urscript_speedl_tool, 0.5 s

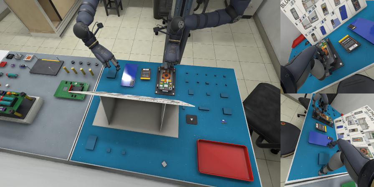R -203 586 527, 1 100 0, 84 -1 -55, 94, tips 15 -8 124, 24 101 126, 6 102 125, -10 40 66, -21 39 60. L 117 612 522, -7 100 0, 17 1 99, 8, tips 17 -31 107, 18 -63 108, 6 -44 67, -10 -40 59, -21 -39 54. Base. Camera 649, -5 87 49, 100 5 0

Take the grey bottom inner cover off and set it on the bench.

speedl(in_tool([0.000, 0.000, 0.000, 0.00, 0.00, 0.00]), a=5) # right
rq_move(4) # right
set_thumb([0.000, 0.000, 0.000]) # right
set_index([0.000, 0.000, 0.000]) # right
set_middle([0.000, 0.000, 0.000]) # right
set_ring([0.000, 0.000, 0.000]) # right
set_little([0.000, 0.000, 0.000]) # right
speedl(in_tool([0.002, -0.001, -0.018, 0.00, 0.00, 0.00]), a=5) # left
rq_move(255) # left
set_thumb([-0.001, 0.005, 0.002]) # left
set_index([-0.001, -0.005, 0.002]) # left
set_middle([0.000, -0.001, -0.006]) # left
set_ring([-0.002, -0.006, -0.006]) # left
set_little([-0.001, -0.004, -0.003]) # left
set_base([0.000, 0.000, 0.000])
